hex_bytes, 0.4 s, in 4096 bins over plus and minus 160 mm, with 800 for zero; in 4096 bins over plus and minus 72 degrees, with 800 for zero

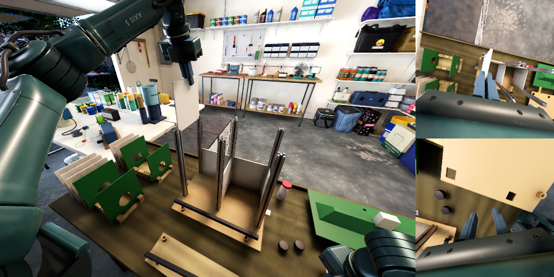R 279 461 82, 0 100 1, 14 1 -99, 34. L -63 72 511, 14 94 31, 91 0 -42, 3. Base. Head 19 31. Camera 570, 0 51 86, 100 0 0

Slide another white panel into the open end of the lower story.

800800800800800800B1070A802ABF800800800F54800800800800800
